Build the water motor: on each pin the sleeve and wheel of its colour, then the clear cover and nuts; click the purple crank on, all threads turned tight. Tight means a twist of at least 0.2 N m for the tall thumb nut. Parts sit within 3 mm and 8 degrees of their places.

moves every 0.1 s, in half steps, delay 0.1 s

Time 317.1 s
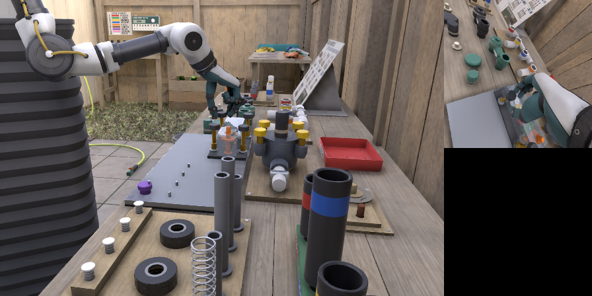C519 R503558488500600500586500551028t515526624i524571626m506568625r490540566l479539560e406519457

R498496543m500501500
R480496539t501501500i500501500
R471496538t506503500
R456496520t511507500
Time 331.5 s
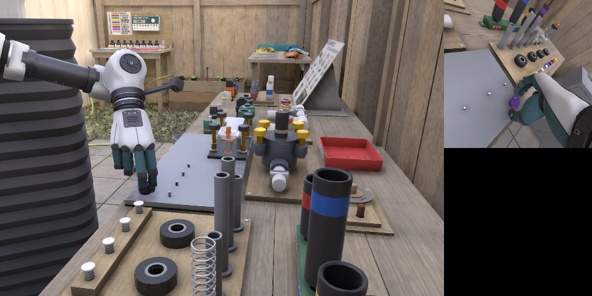C519 R464573407500600500531500405040t515519624i524574625m506574625r490540566l479539560e380502413

hold
hold
Rt500504500i500496500m500495500
hold
Rt500504500i500496500m500495500
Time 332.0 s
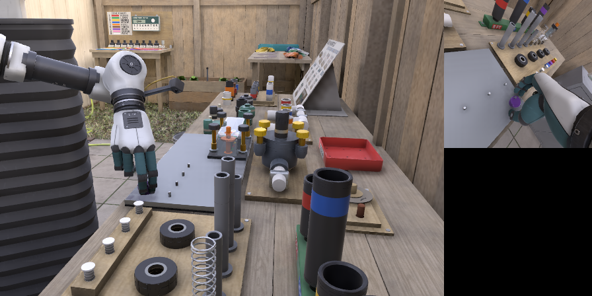C519 R465573407500600500531500405038t515520624i524573625m506573625r490540566l479539560e380502413

Rt500503500i500496500m500495500
Rt500503500m500495500
Rt500503500i500496500m500495500
Rt500504500i500497500m500495500
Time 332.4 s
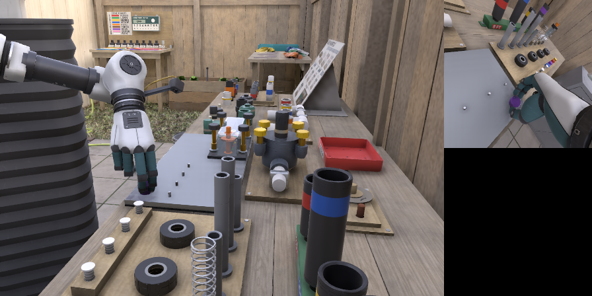C519 R465573407500600500531500405027t515525624i524568625m506566625r490540566l479539560e380502413

Rt500501500i500496500m500499499
Rt500499500i500496500m500500499
hold
Rt500502500i500501500
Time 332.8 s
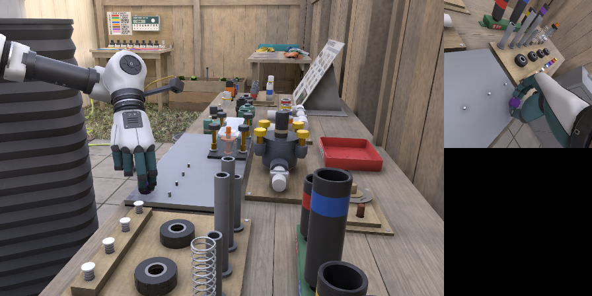C519 R465573407500600500531500405024t515525624i524564625m506564625r490540566l479539560e380502413

Rt500509498i499499499m500497499r500500499l500500499
Rt501514497i499496499m500495498r500500497l500500497
Ri499494499m500494498l501500497
Rr500500497
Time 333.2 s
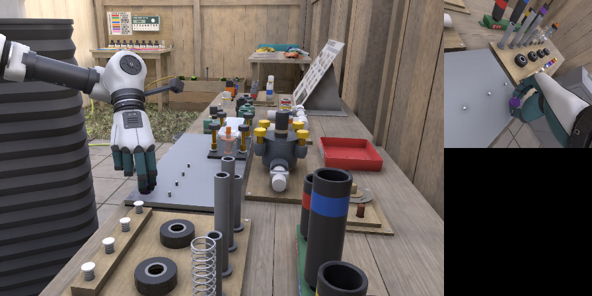C519 R465573407500600500531500405022t515527624i523564625m506564625r490540565l479539558e380502413

Ri499493498m500493498r500500497l501501498
Rr500500497l500500498
Rt501512497r500500497l500500498
Rr500500497l500500498
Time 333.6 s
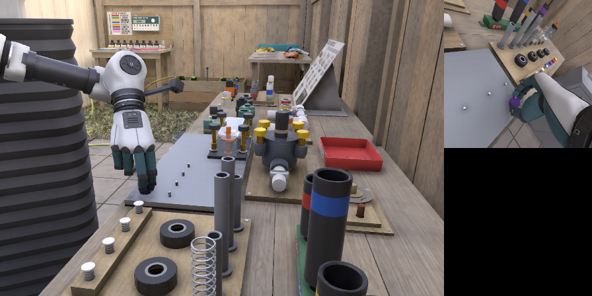C519 R465573407500600500531500405021t515527624i523563625m506564625r491540561l479540555e380502413

Rl500501498
R501490504t501514496m499493497r499501498l500501498
R502476506
R513464519i499493498r500501499l500501499
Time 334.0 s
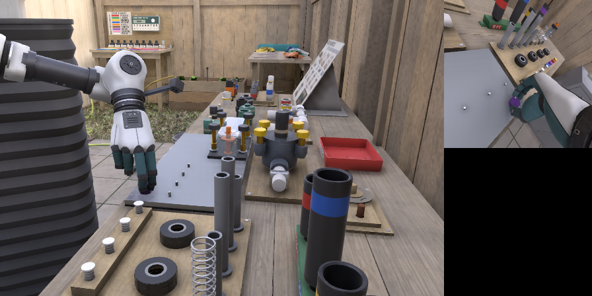C519 R465573407500600500531500405021t515527624i523563625m506564625r490540558l479540553e380502413

R530460538r500501499l500501499
R550462563t501514496
R566462585500502500500t501515496m500492497r500501499l500501499
R575462597r500502499
